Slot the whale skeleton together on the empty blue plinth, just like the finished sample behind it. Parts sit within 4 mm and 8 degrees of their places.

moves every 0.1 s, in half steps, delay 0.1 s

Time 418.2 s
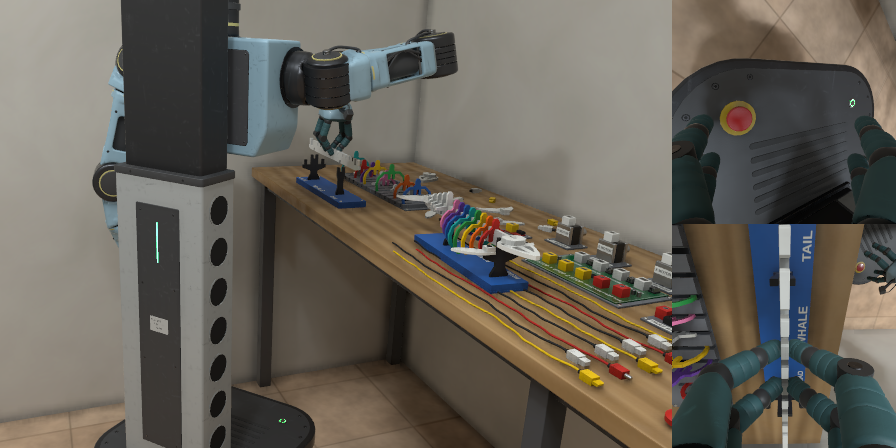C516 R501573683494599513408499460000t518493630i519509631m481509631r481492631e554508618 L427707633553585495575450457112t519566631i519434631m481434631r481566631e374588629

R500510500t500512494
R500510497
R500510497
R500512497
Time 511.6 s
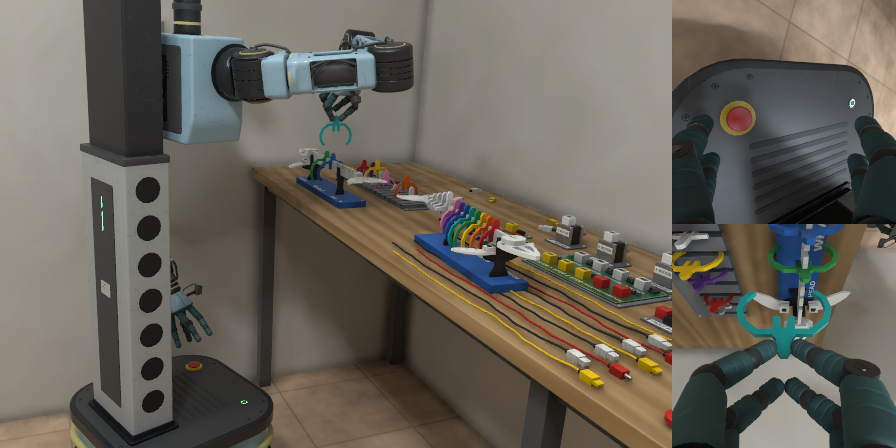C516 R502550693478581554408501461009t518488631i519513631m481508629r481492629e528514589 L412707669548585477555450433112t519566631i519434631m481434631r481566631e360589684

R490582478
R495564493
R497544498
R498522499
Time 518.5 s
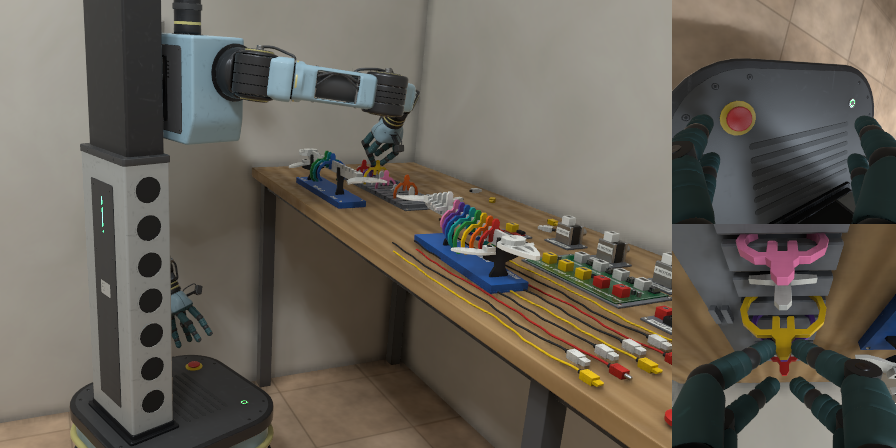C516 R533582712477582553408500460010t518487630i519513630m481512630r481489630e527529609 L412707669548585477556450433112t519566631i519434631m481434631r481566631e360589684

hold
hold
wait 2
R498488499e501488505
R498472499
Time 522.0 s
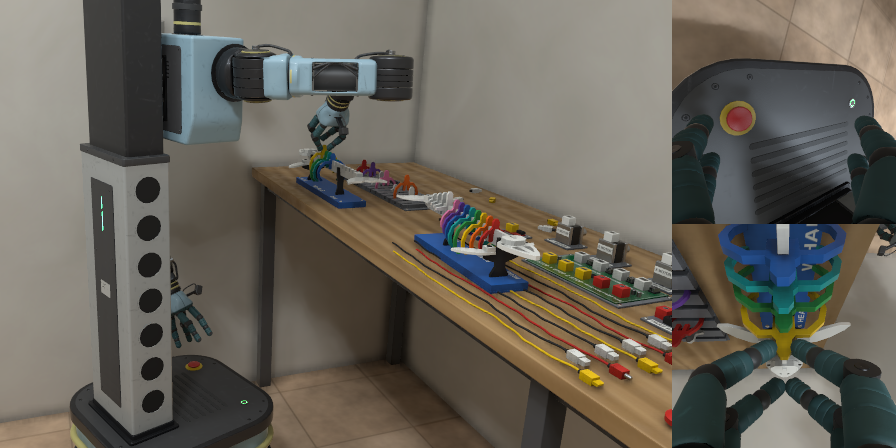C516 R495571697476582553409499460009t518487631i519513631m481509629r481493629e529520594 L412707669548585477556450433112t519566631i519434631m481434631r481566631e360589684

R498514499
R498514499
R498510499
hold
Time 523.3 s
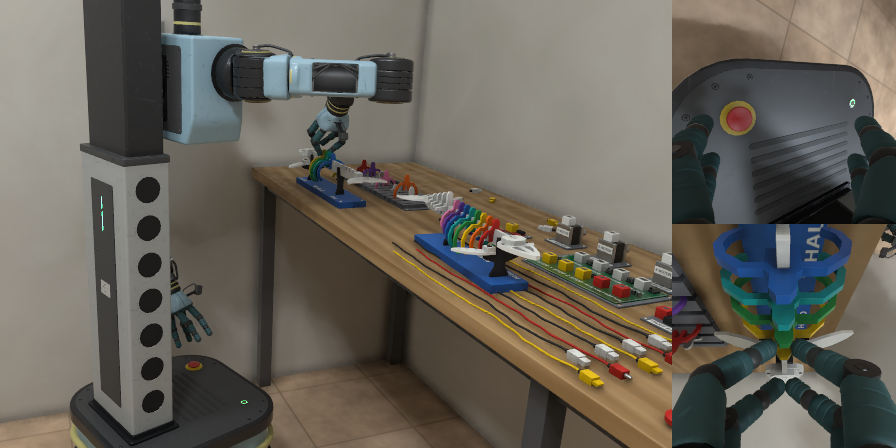C516 R495574697476582553409500460010t518487631i519513631m481508629r481493629e529521595 L412707669548585477556450433112t519566631i519434631m481434631r481566631e360589684

Rt500496500i500504500m500505500r500495500
Rt500489500i500511500m500512501r500486501
Rt500489500i500511500m500514501r500485501
Rm500512502r500487501
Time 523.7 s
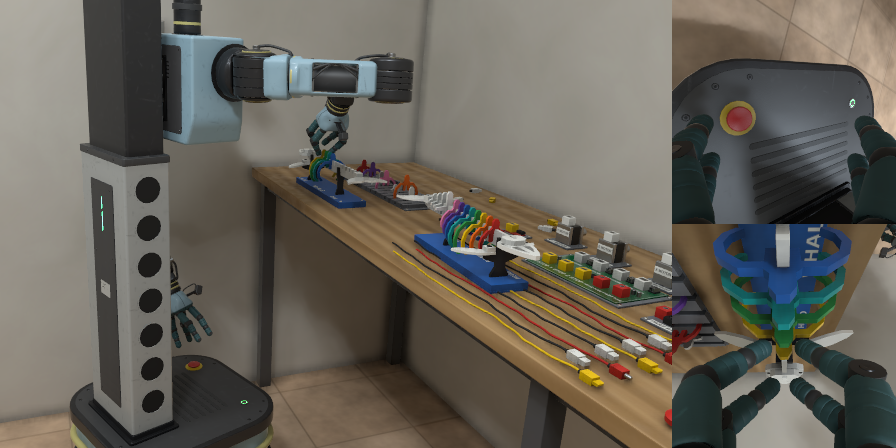C516 R495574697476582553409499460023t518480631i519519631m481515629r481486630e529521595 L412707669548585477556450433112t519566631i519434631m481434631r481566631e360589684

Rr500492501
Rm500504501r500495501
hold
R498494499m500502500
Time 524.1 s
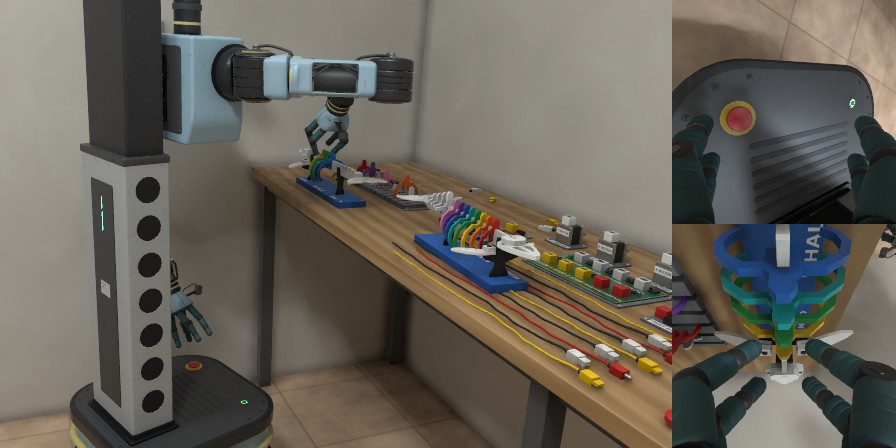C516 R495574697476582553409500460035t518474631i519525631m481524631r481475631e529521595 L412707669548585477556450433112t519566631i519434631m481434631r481566631e360589684

R498484499
R506468497
R518450492
R543450481
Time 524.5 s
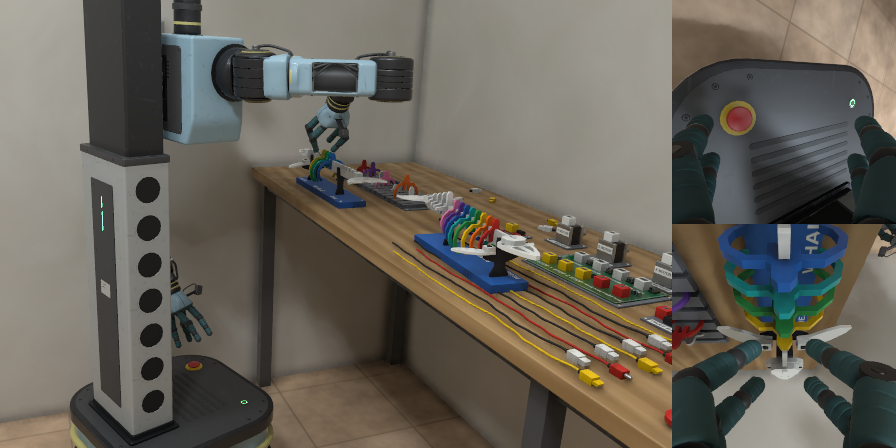C516 R497569696477582553408500460035t518474631i519525631m481526631r481475631e529520594 L412707669548585477556450433112t519566631i519434631m481434631r481566631e360589684

R572468468
R595490460
R607508456
R610516455
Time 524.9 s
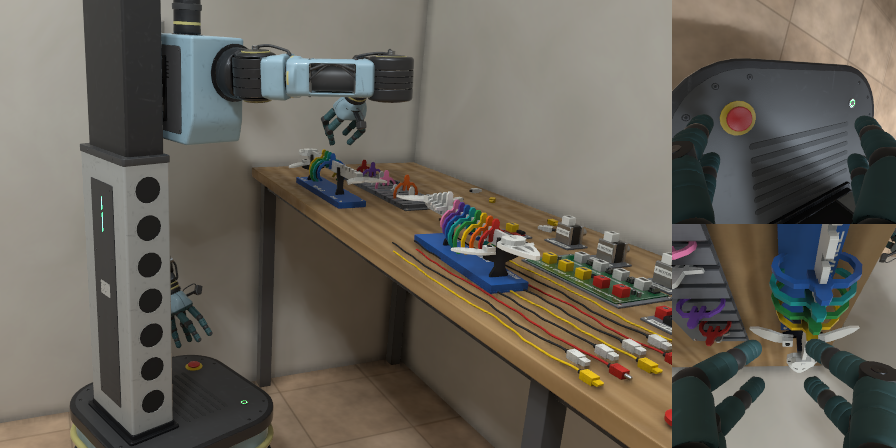C516 R511566690476582553409500460035t518474631i519525631m481526631r481475631e528520585 L412707669548585477556450433112t519566631i519434631m481434631r481566631e360589684

R611520453
R609520452501502498500e492506465
R608518454
R607518456
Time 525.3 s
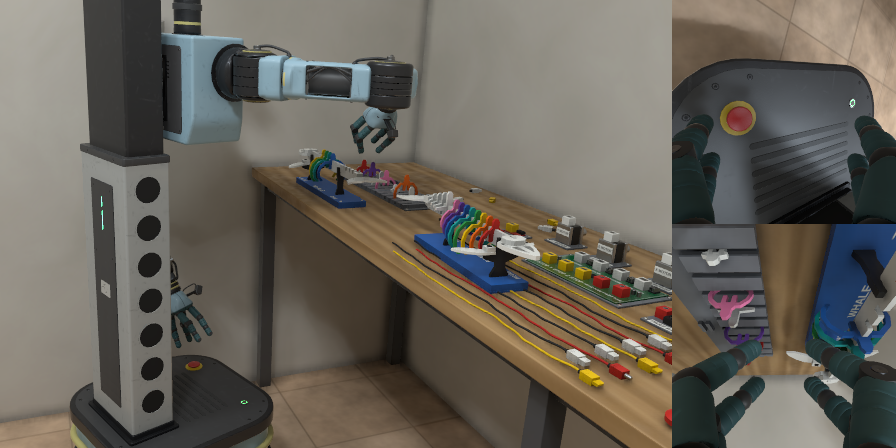C516 R530569682476581553408500460035t518474631i519525631m481526631r481475631e526522579 L412707669548585477556450433112t519566631i519434631m481434631r481566631e361589684

R605520455
R595524460
R576528468
R549532480
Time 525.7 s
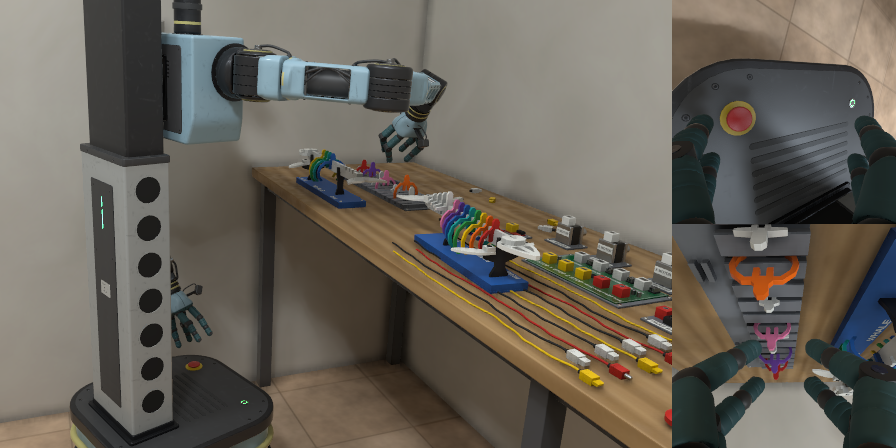C516 R547573675476581553408500460035t518474631i519525631m481526631r481475631e526524578 L412707669548585477556450433112t519566631i519434631m481434631r481566631e361589684

R525530489
R506522497
hold
hold
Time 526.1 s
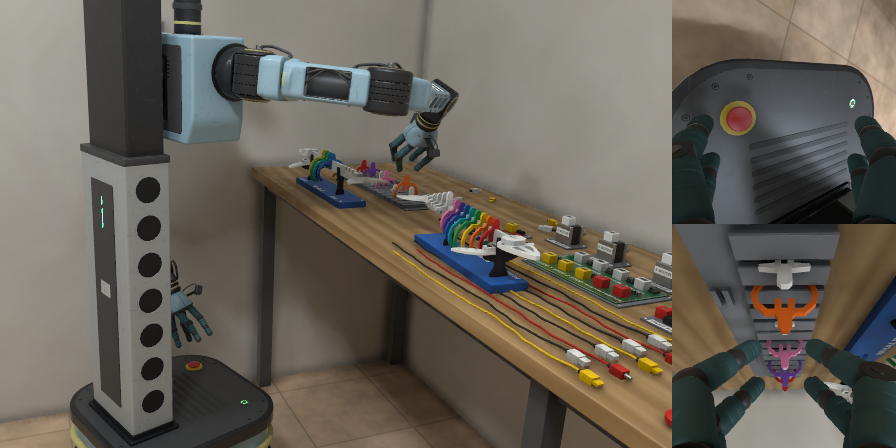C516 R550578674477581553408500460035t518474631i519525631m481526631r481475631e526525578 L412707669548585477556450433112t519566631i519434631m481434631r481566631e361589684

hold
R496510500498500499500t500505500i500494500m500495500r500506500
R496522500t500511500i500488500m500489500r500512500
R495532501t500511500m500489500r500512500
R497534501t500511500i500489500m500489500r500511500
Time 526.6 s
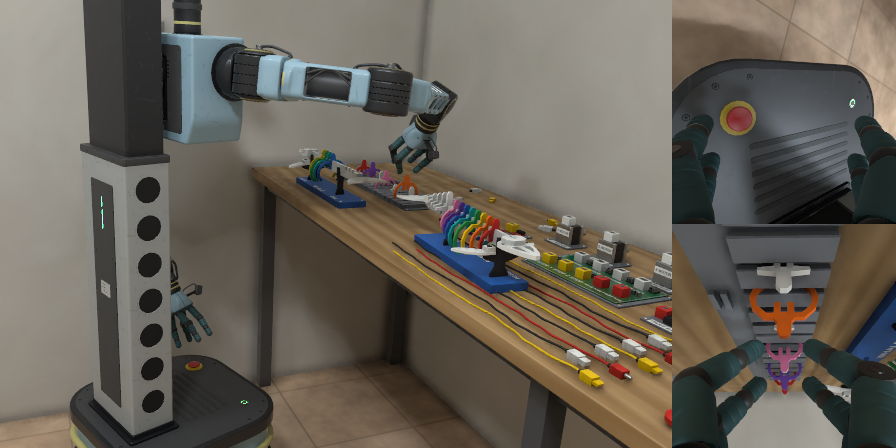C516 R550579674477582553408500460027t518478631i519521631m481522631r481479631e526526578 L412707669548585477556450433112t519566631i519434631m481434631r481566631e361589684

R497524501t500504500i500495500m500495500r500505500
Rt500504500i500496500m500496500r500504500
Rt500501499i500497498m500498499r500503498
Rt500504498i500493497m500495498r500506497
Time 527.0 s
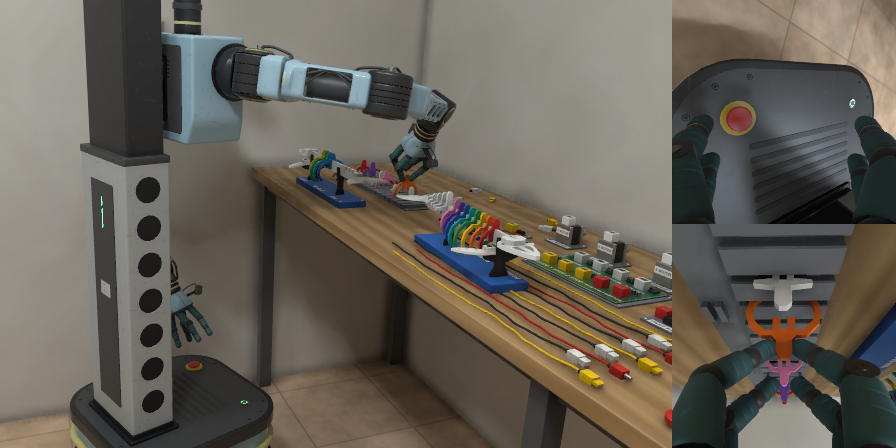C516 R550584674477582553408500460010t518487631i519513631m481513631r481489631e526527579 L412707669548585477556450433112t519566631i519434631m481434631r481566631e361589684

hold
R498498499t500504499i500493498m500495499r500505499
Rm500497499
hold
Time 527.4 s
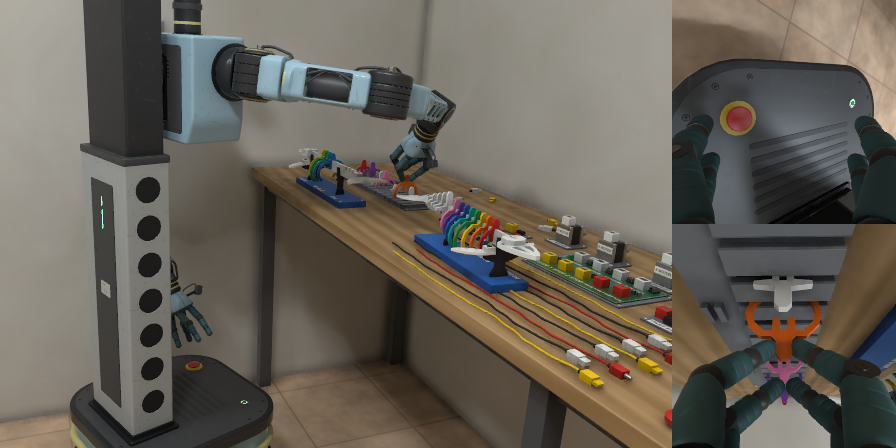C516 R550584674477582553408500460009t518487631i519513631m481508629r481494629e526527579 L412707669548585477556450433112t519566631i519434631m481434631r481566631e361589684

Rt500504499
R497496501
R497488501
R497474501
R495450501
R485428505
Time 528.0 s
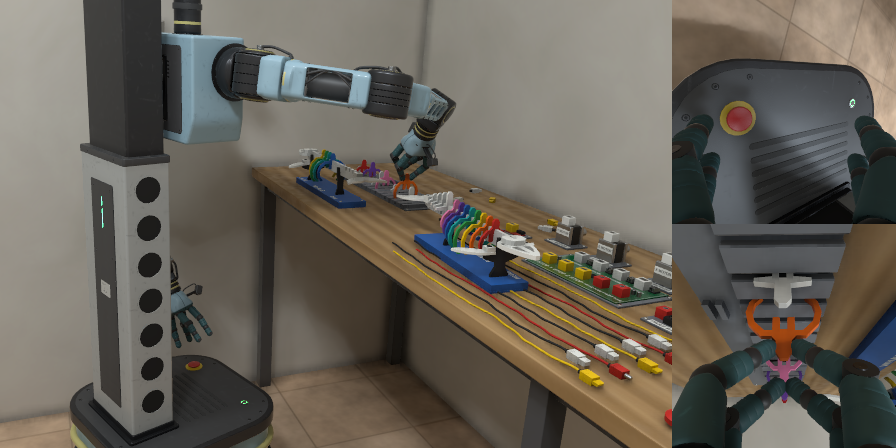C516 R550582674477582553408500460009t518487631i519513631m481508629r481494629e526526579 L412707669548585477556450433112t519566631i519434631m481434631r481566631e361589684

R463414516
R441414526
R418426538e500470507
R404440546
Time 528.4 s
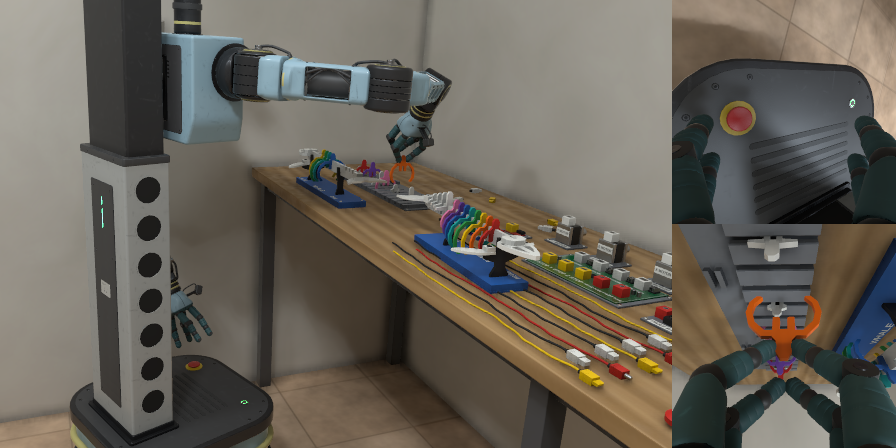C516 R544568677478582553408500460009t518487631i519513631m481508629r481494629e526522578 L412707669548585477556450433112t519566631i519434631m481434631r481566631e361589684

R395450550
R392454550
R391456548
R391456548
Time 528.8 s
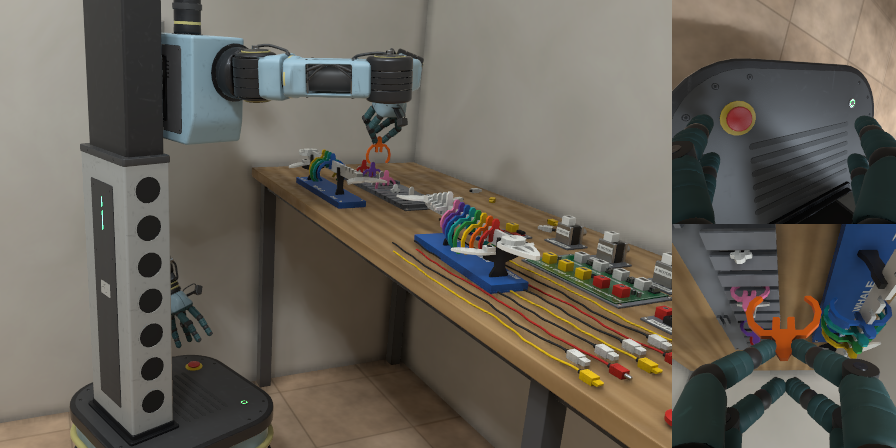C516 R529560685478582552408500460009t518487631i519513631m481508629r481494629e527519581 L412707669548585477556450433112t519566631i519434631m481434631r481566631e361589684

R391456548
R392458550
R392464550
R393476549500498500500e500470567
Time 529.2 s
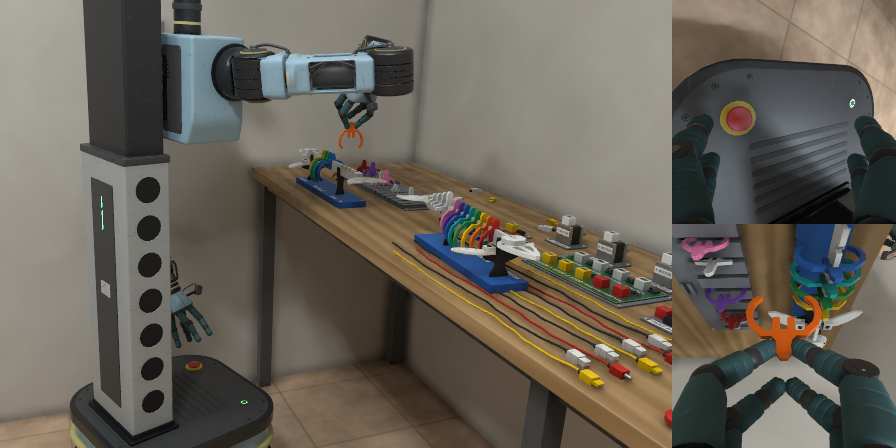C516 R508552694478582552408500460009t518487631i519513631m481508629r481494629e528514591 L412707669548585477556450433112t519566631i519434631m481434631r481566631e361589684

R412514539
R436556527
R467580513
R486580504
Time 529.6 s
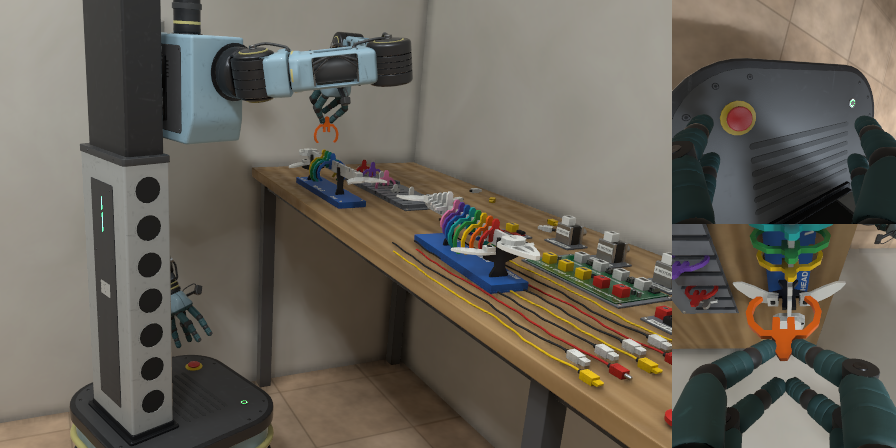C516 R494556701478582552408500460009t518487631i519513631m481508629r481494629e528514600 L412707669548585477556450433112t519566631i519434631m481434631r481566631e361589684

R496560500
R498540499
R498520499
hold
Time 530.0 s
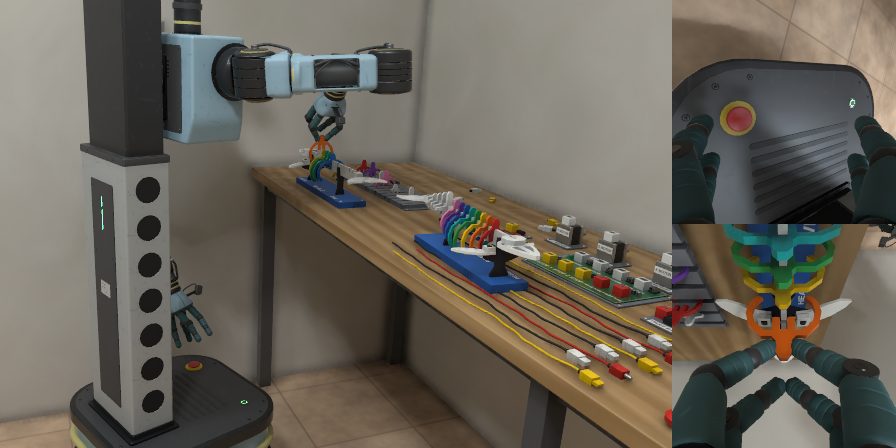C516 R493566701477582552409500460009t518487631i519513631m481508629r481494629e529517600 L412707669548585477556450433112t519566631i519434631m481434631r481566631e361589684

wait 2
R499500497
R498504499
R498508499
R498512499502502501500
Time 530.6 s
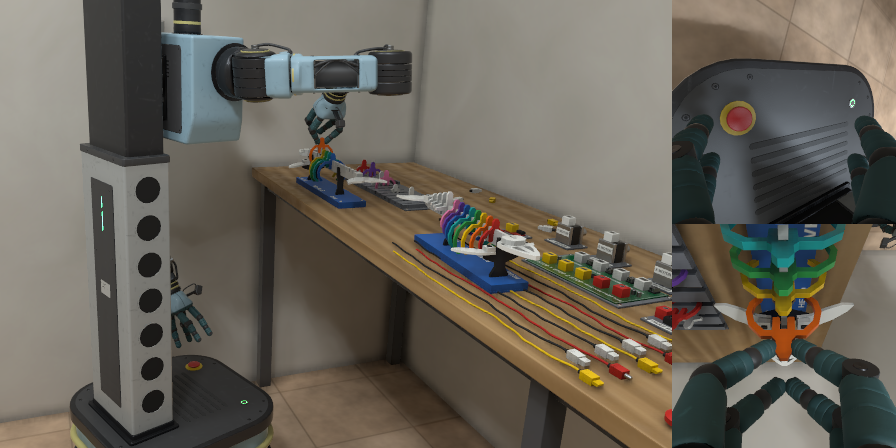C516 R493567701477582552408500460009t518487631i519513631m481508629r481494629e529518600 L412707669548585477556450433112t519566631i519434631m481434631r481566631e361589684

R498514499
R498514499
R498512499500500500500
R498512499
